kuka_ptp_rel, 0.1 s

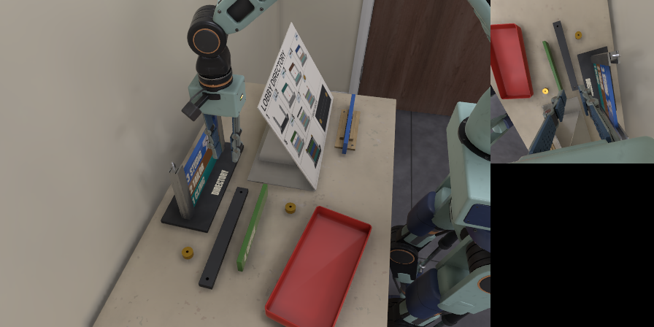R joints -5 38 6 92 -4 51 -77, 562 89 224, 0 0 -100, 100 0 0, 32. Torso joints 438. Base. Camera 309 646 812, 24 -65 -72, -96 -29 -7

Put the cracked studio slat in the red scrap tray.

PTP_REL {A1 1.28, A2 2.21, A3 -0.02, A4 -4.91, A5 -0.04, A6 2.71, A7 -1.61}
